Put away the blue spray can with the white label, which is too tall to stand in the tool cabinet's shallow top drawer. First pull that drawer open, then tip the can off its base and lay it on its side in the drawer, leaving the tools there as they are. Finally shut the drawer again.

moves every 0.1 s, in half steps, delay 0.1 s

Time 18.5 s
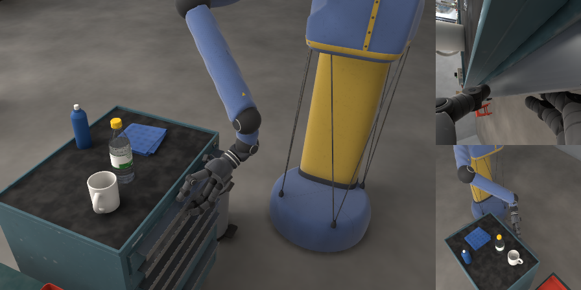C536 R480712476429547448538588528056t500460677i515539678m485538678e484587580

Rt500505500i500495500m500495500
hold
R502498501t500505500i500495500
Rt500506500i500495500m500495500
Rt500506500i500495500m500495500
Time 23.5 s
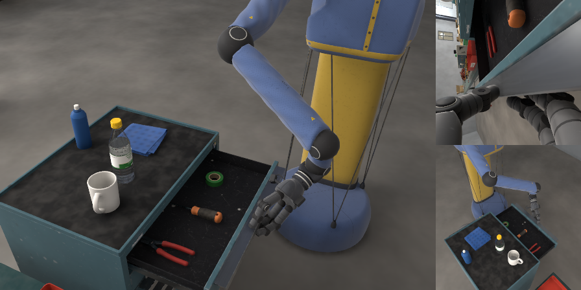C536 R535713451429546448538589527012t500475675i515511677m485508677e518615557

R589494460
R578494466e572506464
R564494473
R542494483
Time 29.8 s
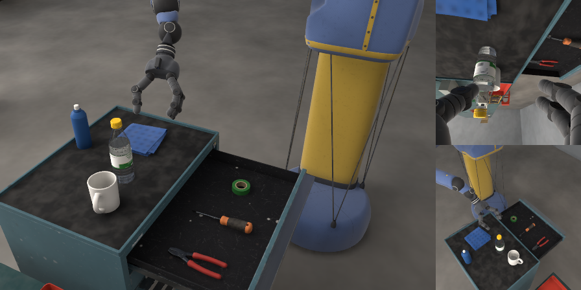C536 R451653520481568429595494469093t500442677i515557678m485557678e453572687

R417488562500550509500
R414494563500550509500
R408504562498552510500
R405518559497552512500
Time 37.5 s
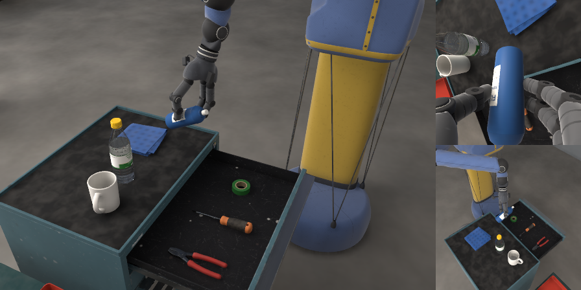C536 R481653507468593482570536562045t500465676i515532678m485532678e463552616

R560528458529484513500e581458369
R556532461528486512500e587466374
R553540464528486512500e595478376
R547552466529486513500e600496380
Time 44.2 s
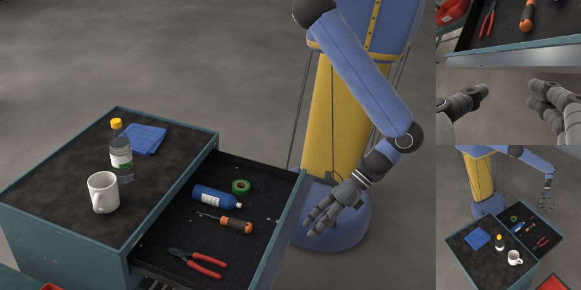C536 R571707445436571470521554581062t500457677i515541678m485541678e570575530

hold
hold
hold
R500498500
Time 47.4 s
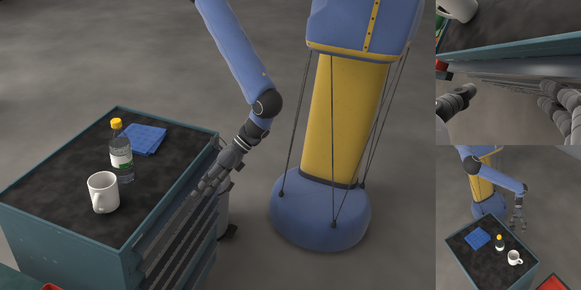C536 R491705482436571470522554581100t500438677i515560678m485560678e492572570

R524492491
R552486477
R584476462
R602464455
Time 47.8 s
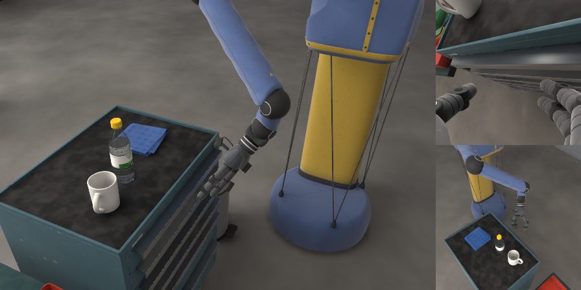C536 R498703478436571470522554581100t500438677i515560679m485560678e495572567

R605452454e570488439
R597446457
R581450463e572460449
R558462477e561458459
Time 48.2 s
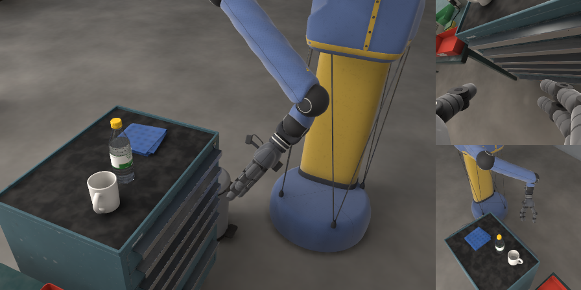C536 R521693468436571470522554581100t500438677i515561679m485560678e513566552

R530474487e533476479
R510490498
hold
R502498501
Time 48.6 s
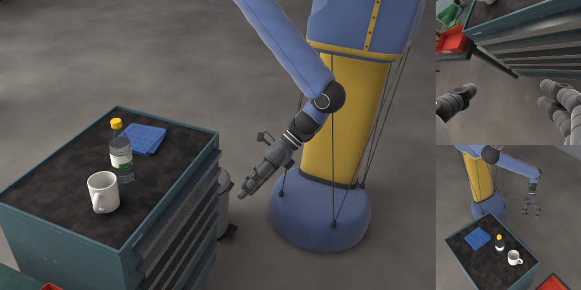C536 R524690466436571470521554581100t500438677i515561679m485560678e517562550

hold
hold
R506496502
hold
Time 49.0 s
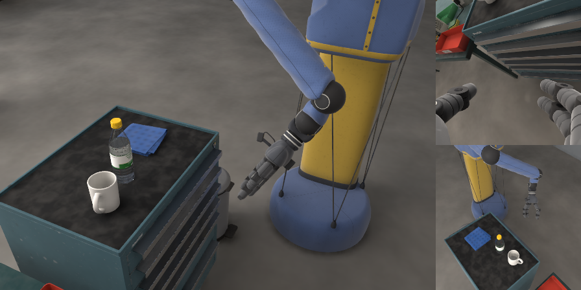C536 R525690466436571470521554581100t500438677i515561679m485560678e517563550

R504496502
hold
hold
hold
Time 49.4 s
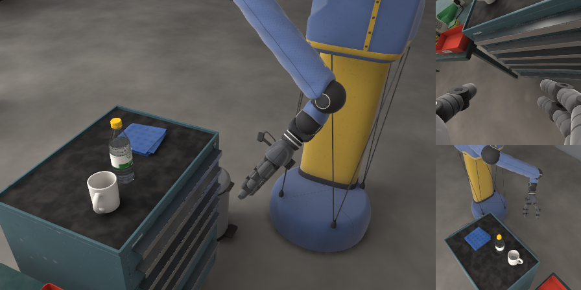C536 R525690466436571470522554581100t500438677i515561679m485560678e517562550

hold
hold
hold
hold
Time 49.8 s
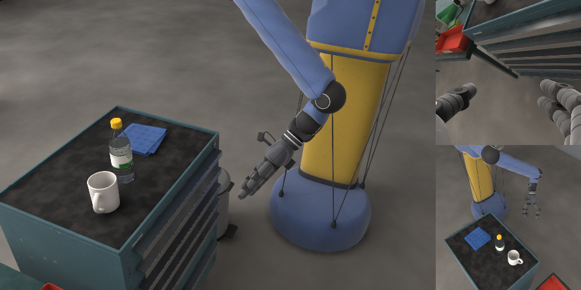C536 R525690466436571470522554581100t500438677i515561679m485560678e517562550

hold
R502496501
done
